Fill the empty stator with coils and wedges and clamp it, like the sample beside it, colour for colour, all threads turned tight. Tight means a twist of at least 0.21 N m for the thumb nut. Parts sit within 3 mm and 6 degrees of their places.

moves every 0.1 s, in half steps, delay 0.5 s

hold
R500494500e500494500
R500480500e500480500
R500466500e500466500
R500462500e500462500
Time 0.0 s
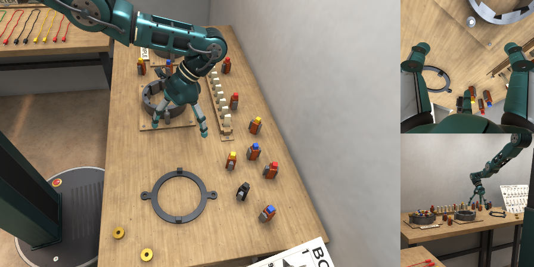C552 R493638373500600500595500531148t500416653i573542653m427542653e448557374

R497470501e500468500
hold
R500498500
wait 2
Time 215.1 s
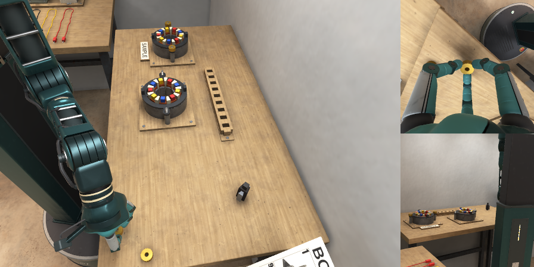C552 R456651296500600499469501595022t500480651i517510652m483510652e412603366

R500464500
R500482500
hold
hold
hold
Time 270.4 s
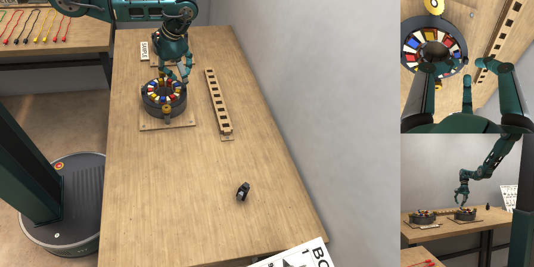C552 R491633413527596504596473503036t500474652i523513652m477513652e428564402

R447506464486414524500
R462506466490412517500
R482504468495406509500
R496504472498404503500
R501504471497406501500
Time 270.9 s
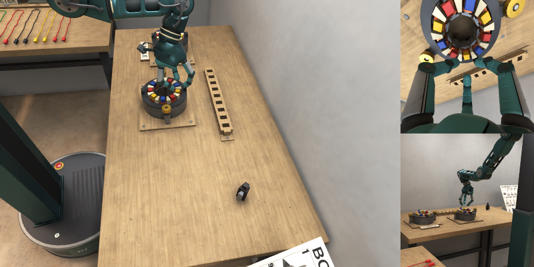C552 R484634405512599504562489578036t500474652i523513652m477513652e422568404

R503504472498406499500
R503502472500406500500
R502502473500408500500
R502504473500412500500
R503504476499424497500
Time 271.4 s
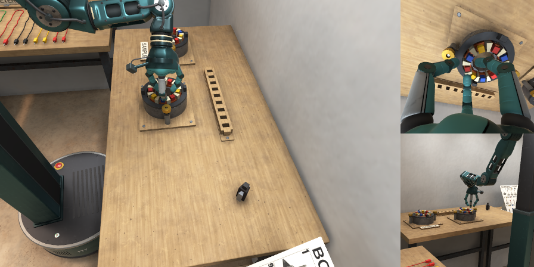C552 R478635397500600502484498599036t500474652i523513652m477513652e409576401

R502502480499438497500
R502500485499456497500
R503498490499472497500
R502500497498486499500
hold
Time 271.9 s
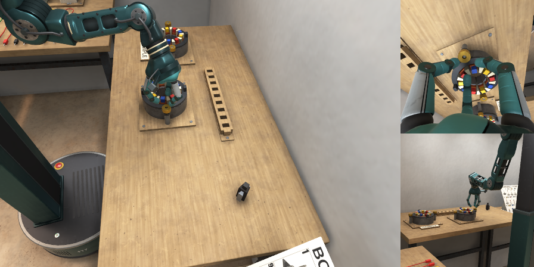C552 R478636390499600501417498555036t500474652i523513652m477513652e398581395

R500500500
hold
hold
hold
hold
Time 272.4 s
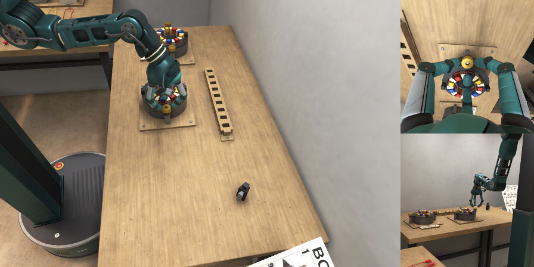C552 R479636387500600500404500529036t500474652i523513652m477513652e396582394

hold
R497500501
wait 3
R500506500502500501500
R500512500
R500518500
R499522502t500502500i499499500m502499500
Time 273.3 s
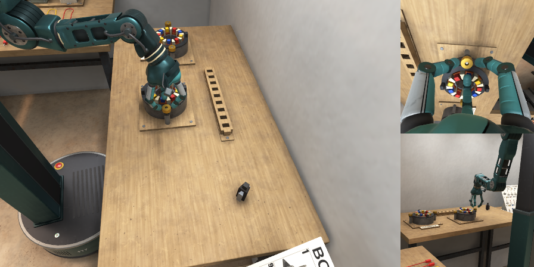C552 R479636387500600500404500529036t500474652i523513652m477513652e396582394

R499520502t500504500i497498500m504498500
R499516502
R500508500t500504500i497498500m504498500
R500502500500504500500t500504500i497498500m503498500
R500500500500524500500t500499500i497498500
R500500500500548500500t500506497i492495496m509495496
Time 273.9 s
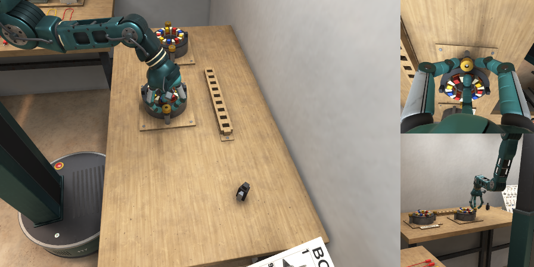C552 R479640387500600500404500529035t500475652i522513652m478513652e396582393

R497500501500578500500t500515493i483490490m518489489
R500500500500602500500t500517492i483490489m519489488
R500500500499612502500t500517492i483490490m520488488
R500498500499616502500t500519491i481489488m522487486
R500498500500616500500t500521489i478487486m525485483
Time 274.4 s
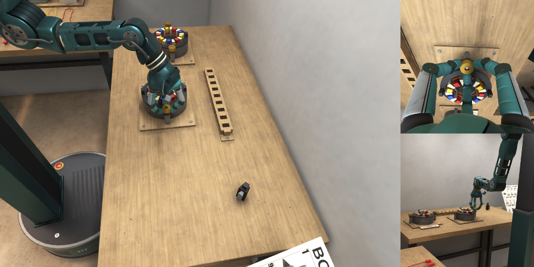C552 R479642387500600501408500540026t500478652i518510652m482510652e397581394

R500498500500616500500t500522488i477486485m526484482
R500498500501616503500m526484482
R499498497501616503500i478487485m526484482
R499498497502614501500t500521489i478487485m526484482
R498498499500614500500
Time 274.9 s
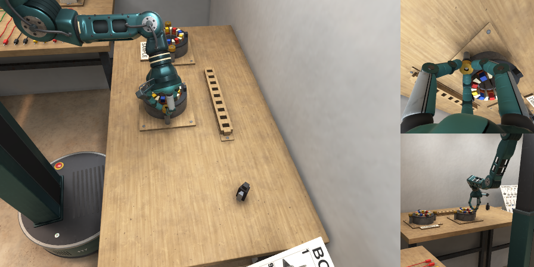C552 R479642387500600501478499597021t500480651i515509650m484509651e411575398

R498498499501616503500
R497498498501616503500
R497498498502616501500
R497498498502616501500i477486485m526484482
R496498500502616501500i477486485m526484482
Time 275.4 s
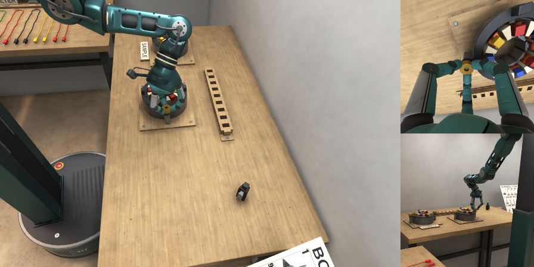C552 R479642387501600501573499568021t500480651i515509650m484509651e430562396

R496498500500616500500i477486485m526484482
R496498500501616498500i477486485m526483482
R496500500501616498500i477486485m525484482
R496498500501616498500i478486485m525484482
R495498501501616498500i478486485m525484482
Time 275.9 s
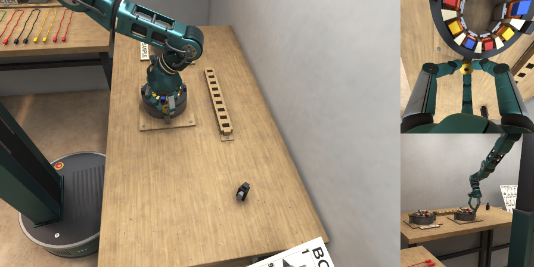C552 R479642387500600500596500471021t500480651i515509650m484509651e436556387

R496500502501616498500i478486485m525484482
R496498502501616498500i478486485m525484482
R496498502501616498500i478486485m525484482
R496498502499616497500i478486485m524484482
R496498502498616499500i478486485m524483482
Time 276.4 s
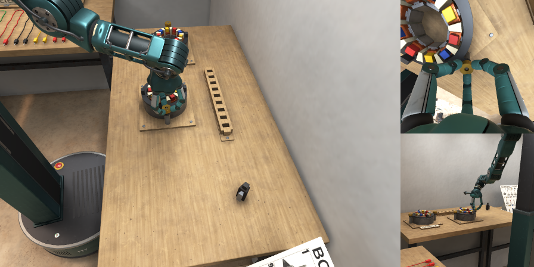C552 R479642387499600500523500403021t500480651i516509650m484509651e418571384

R498498503499614497500t500516492i483489490m519487488
R499498502499594497500t500506498i494496497m507495497
R499498502499568497500t500499500i501500500m499500500
R501498503499536497500t500499500
R501498503t500499500i501501500m499501500
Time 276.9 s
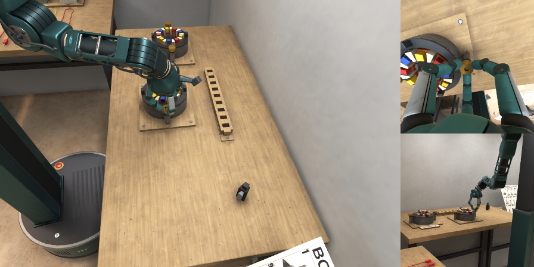C552 R479642387499600501427499432021t500480651i516509650m484509651e401580388

R499498502497502498500
R500498500
R500498500t500500499
R500498500500500500500
Rt500500499i499499499
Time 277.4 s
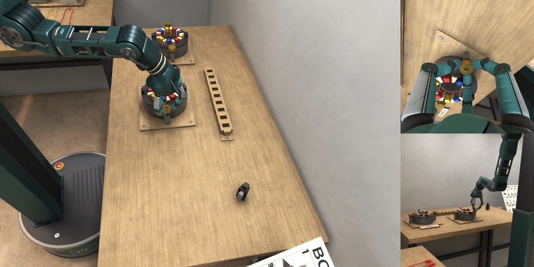C552 R479642387500600502401500487026t500478652i518510651m482510652e396582391

R500498500500496500500
R501498498500476500500
R501498498500452500500i499499499
R500498500500422500500
R500500500500398500500
R503500499501388498500
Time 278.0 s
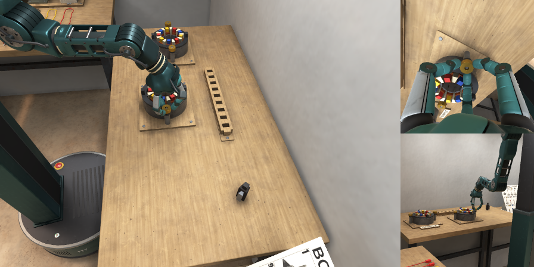C552 R479642387500600501401500487027t500477651i518511651m482510652e396582392

R503500499501384498500t500501500
R503500499501384498500i498499499
R502500501500384500500
R502498501500384500500
R500498500500384500500
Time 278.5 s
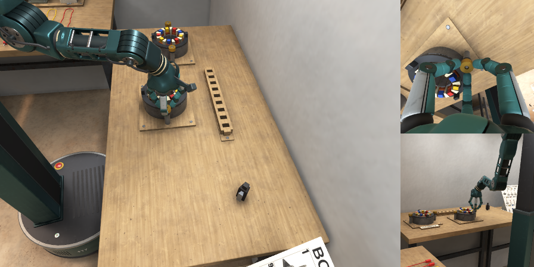C552 R478642387499600500428500431027t500477651i518511651m482510652e403579387

R499498502500386500500
R499500502500386500500t500501500i498499500
R499500502499386502500
R499500502499384502500
R499498502500384500500
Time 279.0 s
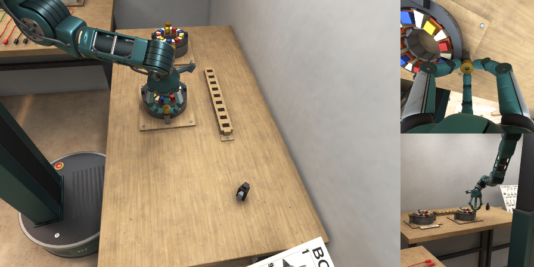C552 R479642387501600500524500403026t500477651i518510650m482511652e422568383

R499498502500384500500
R497500501500386500500
R497500501500386500500
R497500501498386499500i498499499m500500499
R497500501498386499500
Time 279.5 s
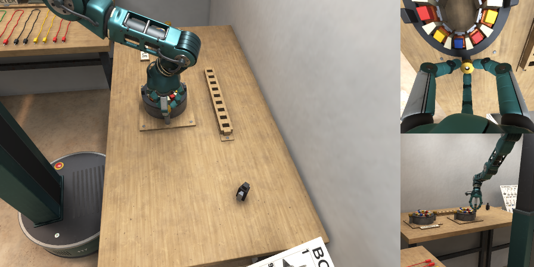C552 R479642387500600500596500472026t500478651i518511651m482511652e437555389

R498500499498384499500
R498500499498384499500i498499499
R498500499498384499500
R498500499500386500500
R498500499500386500500
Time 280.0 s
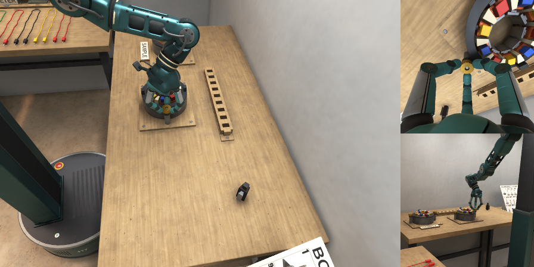C552 R479642387500600501572499569026t500478651i518510651m481511652e427565397

R500502500501386498500
R500502500499384497500
R500500500499388497500t500497501i503502502m500500501
R501500498499408497500i504502502m502499501
R501502498499434497500
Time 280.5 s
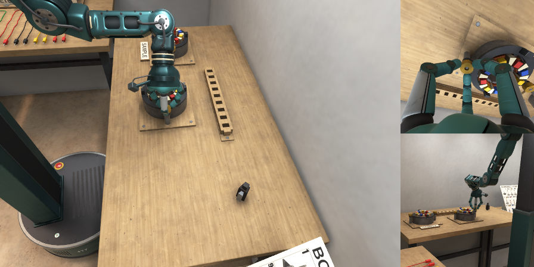C552 R479642387499600501476499597026t500478651i517510650m481511651e408577397

R501502498500464500500t500505499i494496498m506497498
R498502499500490500500t500518492i479488488m519489488
R498500499500522500500t500527486i467481477m531482477
R498500499500548500500m530483477
R500498500501578503500t500517492i478487486m523487485
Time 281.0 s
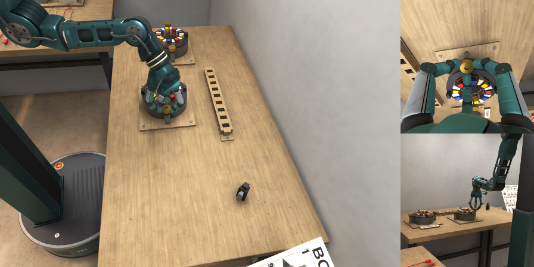C552 R479642387500600501408500539029t500475652i520511652m482511652e396582394

R500498500501602503500
R500498500499614502500t500518491i476487485m525486484
R500498500498616499500t500521488i473485481m528484480
R500500500500616500500t500523487i470483478m531482477
R500498500500616500500t500524486i469483477m531482476
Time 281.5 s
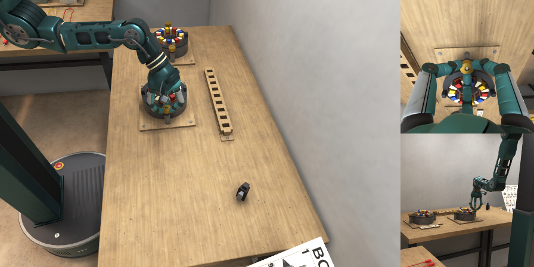C552 R479642387500600501410500544021t500481650i516509650m484509651e397581394

R500498500501616503500
R500498500501616503500i470483477
R500498500501616503500
R498498499499614502500
R498498499500614500500
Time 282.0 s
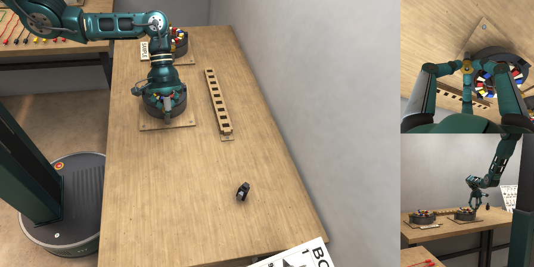C552 R479642387501600501498499600021t500481650i516509650m484509651e415573398

R498498499500616500500
R498498499502616501500
R498498499502616501500
R498498499502614501500i469483477
R498498499500614500500
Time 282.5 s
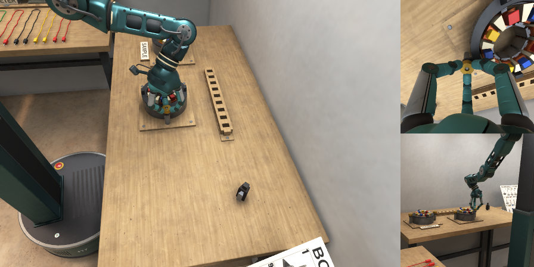C552 R479642387500600501580499560021t500481650i516509650m484509651e431561396

R498498499500614500500i469483477
R498498499500616500500i468483477
R498498499500616500500i468483477
R498498499501616498500i469483477
R497498501501616498500i468483477
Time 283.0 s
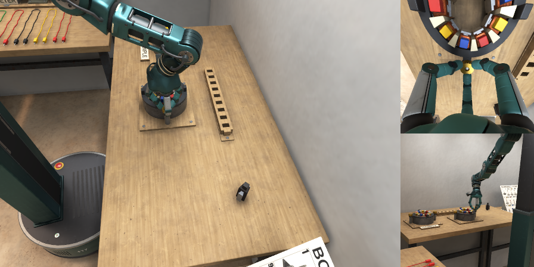C552 R479642387500600500587500452021t500481650i516509650m484509651e433559385

R497498501501616498500i468484477
R497500501498616499500i468484476
R497498501498616499500t500523487i468484476
R497498501498614499500i468484477
R497498501498610499500t500519490i473486482m526485482
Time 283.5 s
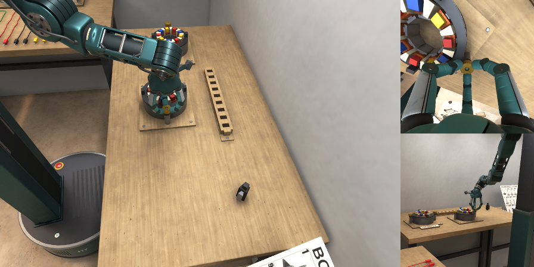C552 R479642387499600500502500400021t500481650i516509650m484509651e414573384

R497498501499592497500t500508497i489494495m511494495
R499498502498568496500t500499500i500500501m500500501
R500496500497538498500t500499500i501500500m499501500
R500496500498516499500
Rt500500499
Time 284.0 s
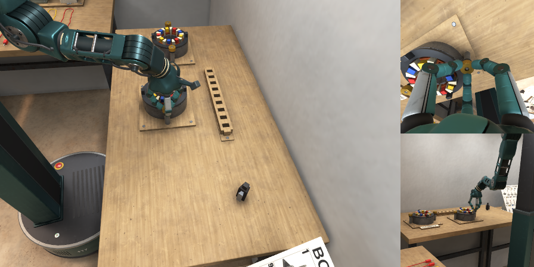C552 R479642387498600501415499447021t500481650i516509650m484509651e399581389

R500498500
Rt500501499
hold
Ri498499499
hold
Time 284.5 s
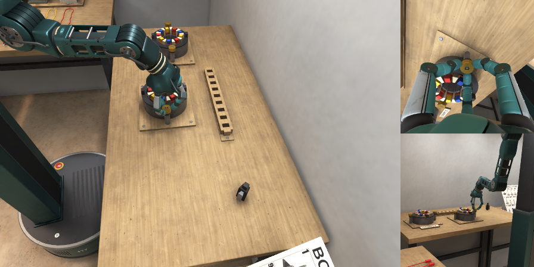C552 R479642387500600502401500488026t500478651i518511651m482510651e396582391

Rm501499499
R500498500
Rt500502500i498499498
hold
Ri497499498
hold
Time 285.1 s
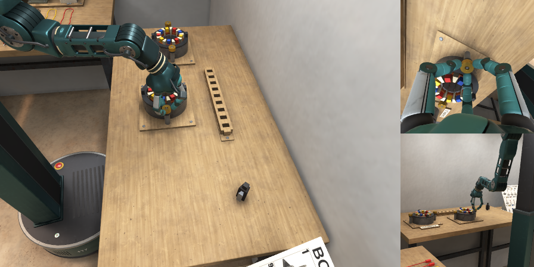C552 R479642387500600501401500488026t500478650i518511651m482510651e396582391

R500500500498488499500m502499499
R500500500497466501500
R498502499497440501500t500501499
R500502500499416502500i498499500
R500502500501398503500i498499500
R501500498502388501500m501499500
R501500498500384500500t500502499i498499500
R502502501500384500500
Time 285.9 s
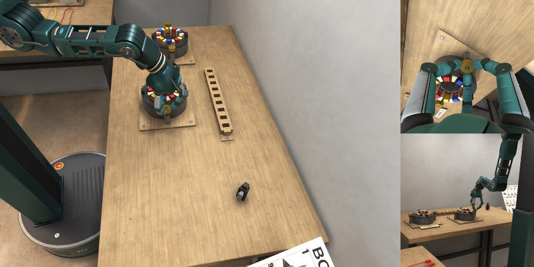C552 R479642387500600500404500471025t500479651i518510650m482510651e397581390

R502502501502384501500i498499500
R500500500502384501500t500502499
R500500500501384503500m501499500
R500500500499386502500
R502498501499386502500i497498499
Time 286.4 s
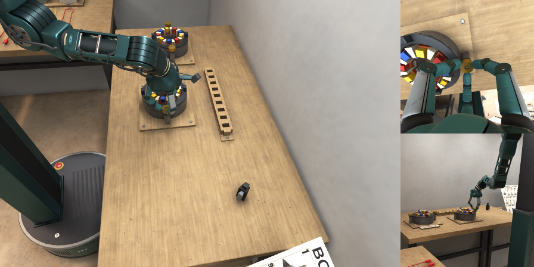C552 R479642387500600499468499405025t500478650i518510650m483510651e411575385

R499498502502384501500t500503499
R499498502502384501500
R499500502499386502500
R499500502499384502500
R499500502500384500500
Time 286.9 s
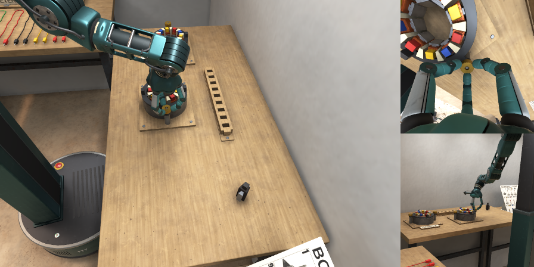C552 R479642387500600499558499418025t500479650i518510651m482510651e427564384

R499500502500384500500t500503499i496498498
R498500499500386500500
R498500499499386502500
R500500500498384499500
R500500500498384499500
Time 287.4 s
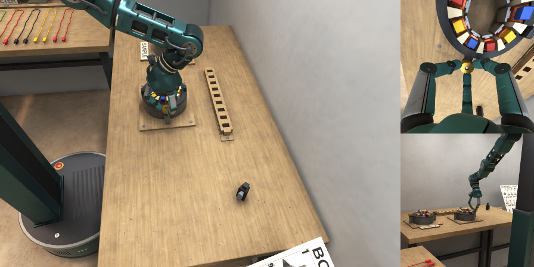C552 R479642387500600500598500520025t500479650i518510651m482510651e436556393

R500500500500384500500
R500500500500386500500t500503499i496498498m502499499
R498500499500386500500
R498502499500384500500
R498502499500384500500
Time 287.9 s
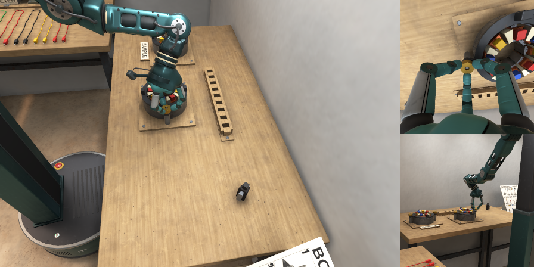C552 R479642387500600500532500595025t500480650i518510651m482510651e418571398

R500502500500394500500t500504499i492495496m509495496
R500504500500416500500t500514494i479488488m522487487
R500504500499442497500t500524487i469482477m533481476
R500504500501472498500t500524486i469482476m533481475
R500504500500500500500i469482477
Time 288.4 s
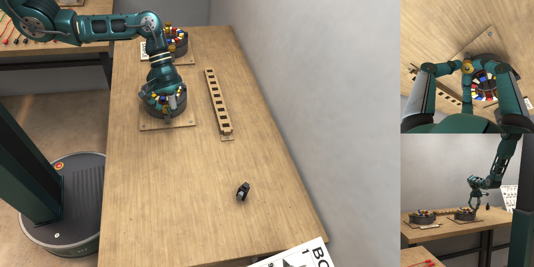C552 R479642387499600500434500575024t500480650i517510651m482511651e401580396

R500504500499530502500i470483478
R500504500501558503500t500523487
R499504502502588501500
R499504502500608500500
R500504500499618502500
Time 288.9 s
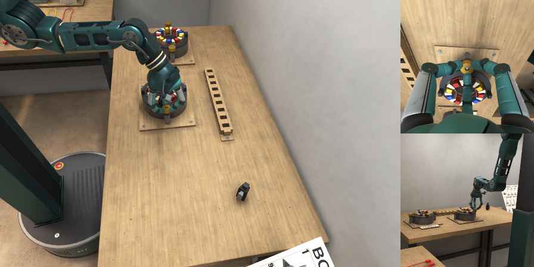C552 R479642387501600500404501529021t500481650i516509650m483510651e396582394

R500504500499618502500
R500504500499618502500
R500504500497618501500
R500504500499620502500
R501504498499620502500
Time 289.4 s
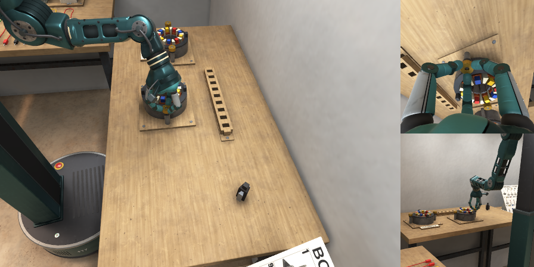C552 R479642387500600500444500583021t500481649i516509650m483510651e405578397

R501502498499618502500
R501502498499616502500
R501502498499618502500
R501502498499618502500
R499502497499618502500
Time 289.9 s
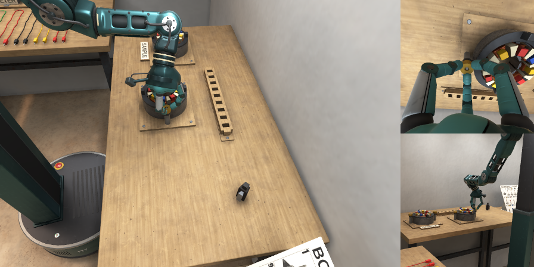C552 R479642387501600501544499590021t500481649i516509650m483510651e425567398

R499502497499618502500
R499504497499618502500
R499504497499618502500
R499504497500616500500
R497504498500616500500
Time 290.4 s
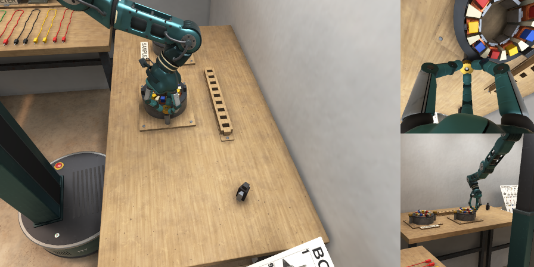C552 R479642387501600500600499507021t500481649i515509650m483510651e438553390

R497504498500618500500t500524486m531481476
R498504499502618501500
R498504499502618501500m531480476
R498504499500616500500
R497504501499616502500m532480476
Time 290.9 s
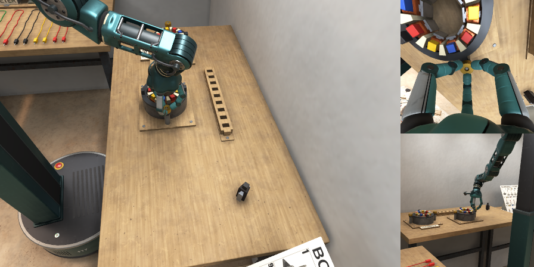C552 R479642387501600499556499417021t500481649i515509650m483510651e425566384

R497504501499616502500m531480476
R497504501500616500500m531480476
R497504501500606500500t500516492i480488488m522486486
R499504502500586500500t500504499i495497498m506496498
R499504502500562500500t500499500i501500500m499500500
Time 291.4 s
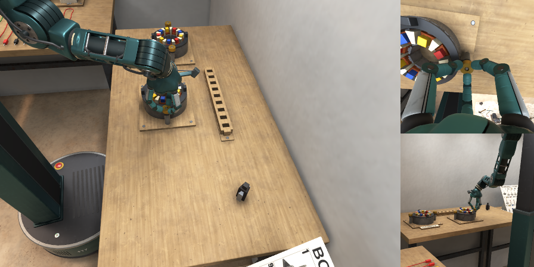C552 R479642387500600499456500410021t500481649i515509650m483510651e406578387

R499500502500534500500
R499498502499512502500
hold
Ri498499499
R498500499
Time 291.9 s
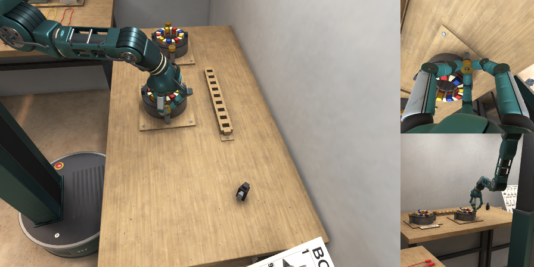C552 R479642387500600500402500478023t500481650i517510651m482510651e396582391

Ri497498498m502499499
R500500500500492500500t500502499
R500500500500472500500i497498499
R497500501500446500500i496498499
R497500501499416502500m502499499
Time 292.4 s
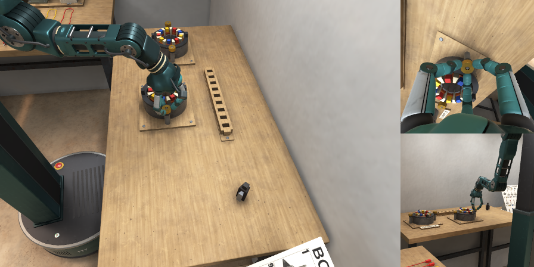C552 R479642387500600500401500487025t500479650i518510651m481511651e396582392

R498500499501396503500t500503499
R500502500502386501500m502499500
R500502500502384501500m502499500
R499500502500384500500
R497500501502384501500t500504498i496498498
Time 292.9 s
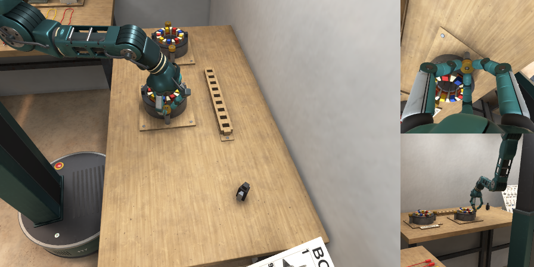C552 R479642387500600499408500461024t500479650i517510650m482510651e398581390

R500502500501384503500
R500502500501386503500i495497498
R499500502499386502500t500504498
R499500502500384500500i495497498
R497502501502384501500t500505499
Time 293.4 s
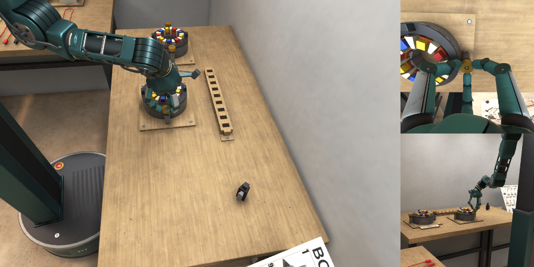C552 R479642387500600499487499401024t500479650i517510651m482510651e415573384

R497500501501384503500
R497500501499384502500
R497502501499386502500i494497497
R497502501499386502500m502499499
R498502499500384500500t500504498i494496497
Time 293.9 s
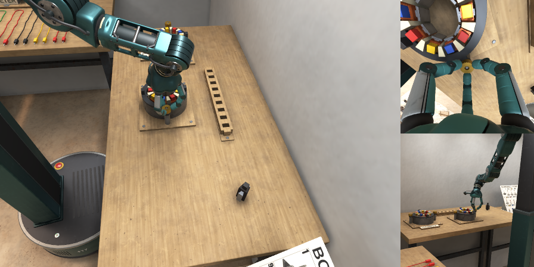C552 R479642387501600499579499439024t500479649i517510650m483510651e433559386

R498502499500384500500
R498502499498384499500
R500502500498384499500i493496497
R500502500500384500500t500504497
R500502500501384498500m503498498
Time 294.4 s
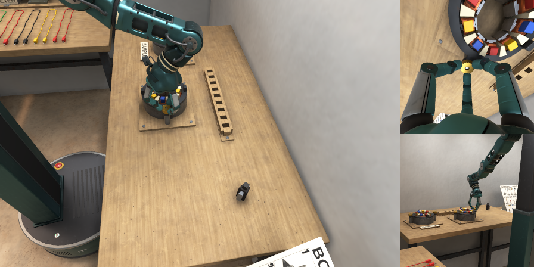C552 R479642387500600500593500538024t500480650i517510650m482510651e434559395

R498502499501386498500t500505497
R498502499501384498500t500505498
R500502500501384498500t500505498
R500502500501384498500
R500504500502392497500t500501501i493496498m507496497
